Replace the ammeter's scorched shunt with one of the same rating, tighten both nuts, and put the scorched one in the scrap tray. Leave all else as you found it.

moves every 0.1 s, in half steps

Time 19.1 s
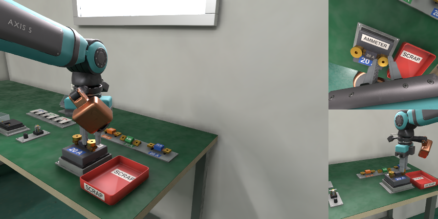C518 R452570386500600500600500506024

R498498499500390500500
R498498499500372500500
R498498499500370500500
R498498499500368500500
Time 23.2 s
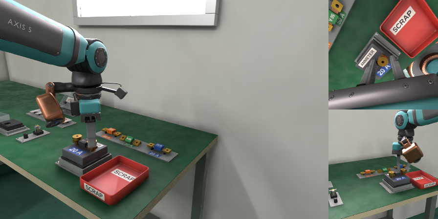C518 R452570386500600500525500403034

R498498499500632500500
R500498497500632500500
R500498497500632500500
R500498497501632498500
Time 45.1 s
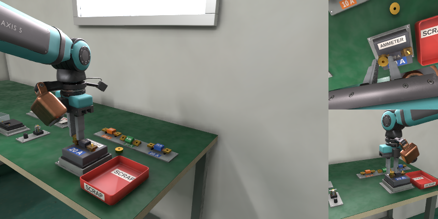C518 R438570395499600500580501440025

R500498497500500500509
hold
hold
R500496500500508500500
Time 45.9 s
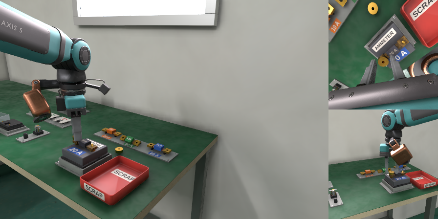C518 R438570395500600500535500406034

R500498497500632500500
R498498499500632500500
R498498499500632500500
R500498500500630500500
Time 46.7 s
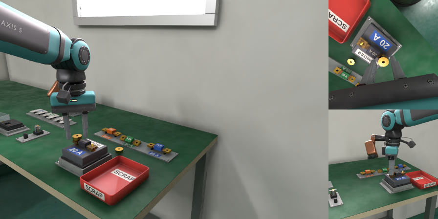C518 R438570395500600500403500475034

R500498497502632501500
R498498499502632501500
R498498499500632500500
R498498499500632500500
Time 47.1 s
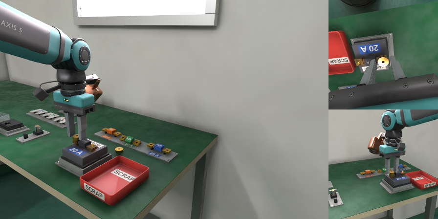C518 R438570395500600500416500555034

R500498497498632499500
R500498497501632498500
R500498497501630498500
R498498499500630500500
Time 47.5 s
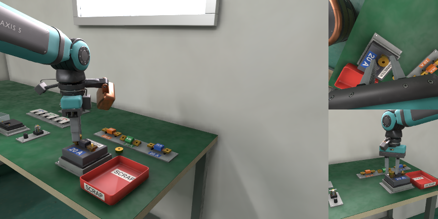C518 R438570395500600500484500599034

R500498500500632500500
R500498500500632500500
R500498497500632500500
R500498497500632500500
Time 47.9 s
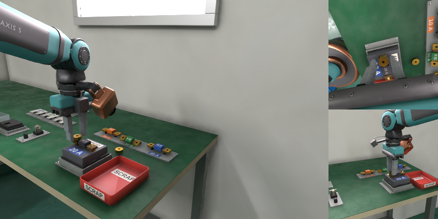C518 R438570395500600500563500578034

R500498497499632502500
R500498500499624502500
R498498499500592500500
R500498500498554499500
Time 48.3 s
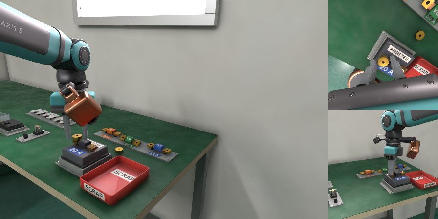C518 R438571395500600500598500519034

R500496497500522500500
hold
hold
R498498499500500500466
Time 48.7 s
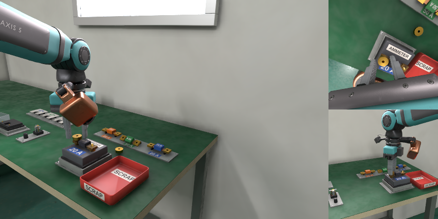C518 R438570395500600500599500513033

hold
hold
hold
R501498498500492500500
R501498498500452500500
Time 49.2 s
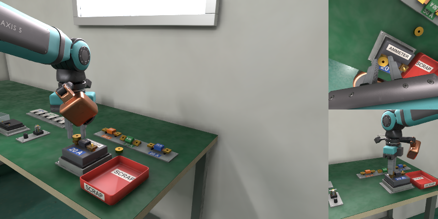C518 R438570395500600500599500513025

R500498497500408500500
R498498499500378500500
R498498499500370500500
R498498499500370500500
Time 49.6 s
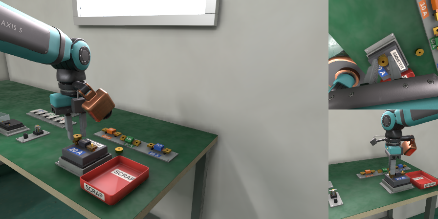C518 R438570395500600500577500564025

R500498497500370500500
R500498497500368500500
R500498497500368500500
R500498497500368500500
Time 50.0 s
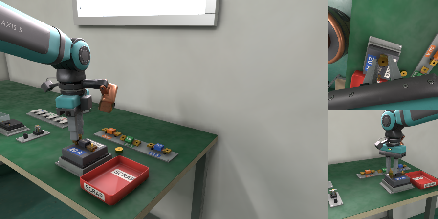C518 R438570395500600500494500600025

R500498497500368500500
R500498497500368500500
R500498497500368500500
R500498497500368500500
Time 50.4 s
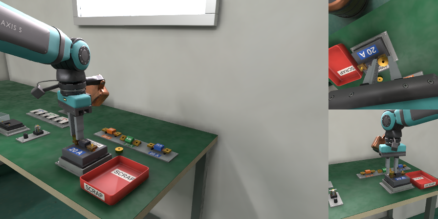C518 R438570395500600500422500562025

R500498497500368500500
R500498497500368500500
R500498497500368500500
R500498497500368500500
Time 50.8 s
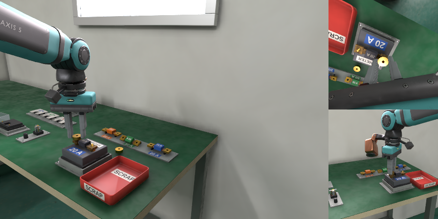C518 R438570395500600500401500483025

R500498497500368500500
R501498496500368500500
R501498496500368500500
R501498496500368500500
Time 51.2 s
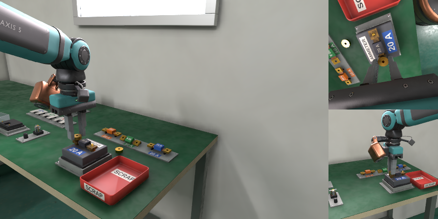C518 R438570395500600501438500422025

R500498497498368499500
R501498498498370499500
R501498498500370500500
R501498498500368500500
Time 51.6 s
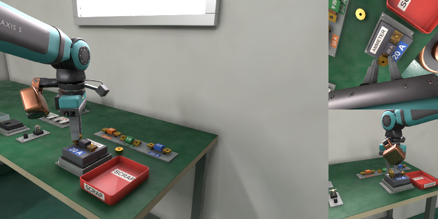C518 R438570395500600500526500403025

R501498498500374500500
R501498498501406498500
R501498498501446498500
R501498498501478498500
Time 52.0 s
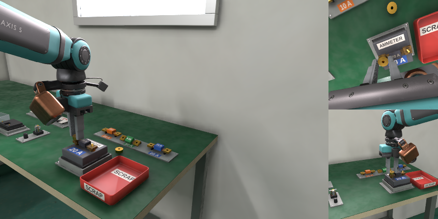C518 R438570395500600500578500437025

hold
hold
hold
R501498498500500500510
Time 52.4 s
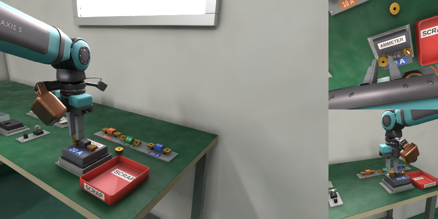C518 R438570395500600500580500440025

R501498498500500500509
hold
R498498499
R498498499500526500500
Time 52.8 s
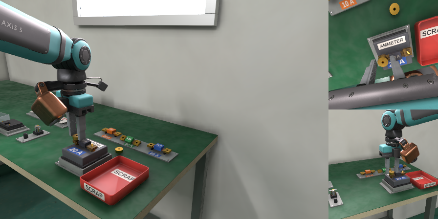C518 R438570395500600500580500440034

R498498499500570500500
R500498497500610500500
R500498497500628500500
R500498497500632500500
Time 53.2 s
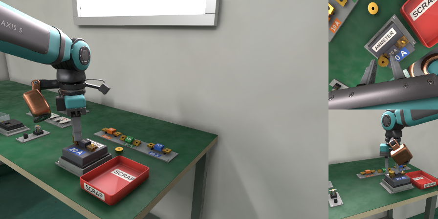C518 R438570395500600500535500406034

R498498499500632500500
R498498499500632500500
R500496500500632500500
R501496498500632500500
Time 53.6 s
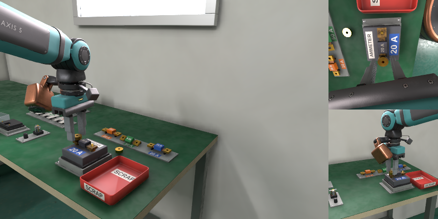C518 R438570395500600500454500411034

R501498498501632498500
R500498497501632498500
R500498497501632498500
R500498497502630501500
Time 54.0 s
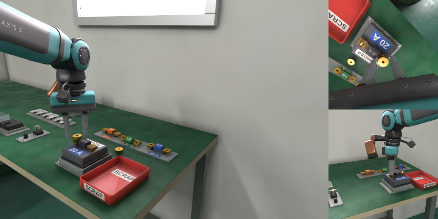C518 R438570395500600500403500475034

R500498497502630501500
R498498499501632498500
R498498499501632498500
R498498499500632500500
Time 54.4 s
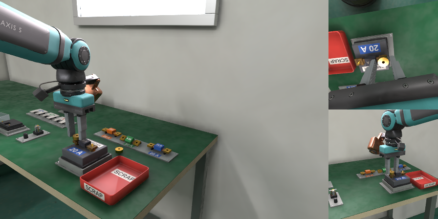C518 R438570395500600500411500546034

R500498497500632500500
R501496498500632500500
R500498500500632500500
R498498499500632500500
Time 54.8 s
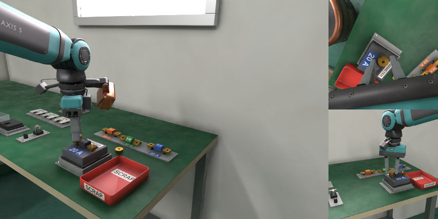C518 R438570395500600500485500599034

R500498497500632500500
R500498497498630499500
R500498497498630499500
R498498499500632500500
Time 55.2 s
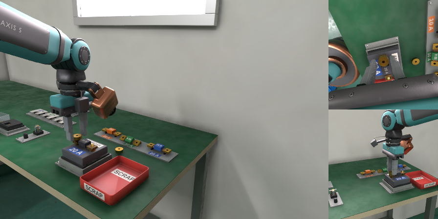C518 R438570395500600500563500578034

R500498500500632500500
R500496500500610500500
R500498500500572500500
R500498497500536500500
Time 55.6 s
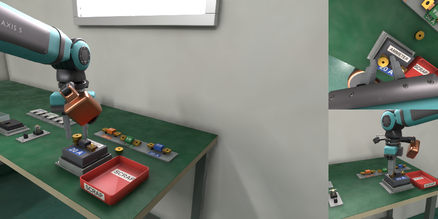C518 R438570395500600500598500519034

hold
hold
hold
R498498499500500500466
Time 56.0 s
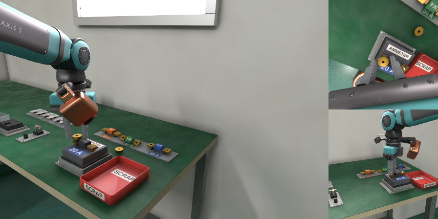C518 R438570395500600500599500513034

hold
hold
hold
R500496500500474500500
